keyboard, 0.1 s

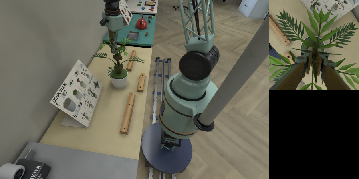R -138 509 869, -6 100 0, -59 -3 81, 11. Base. Camera 1583, 1 72 69, 100 -2 0

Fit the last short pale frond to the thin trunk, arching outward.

> f1 w2 k1 e1 x11
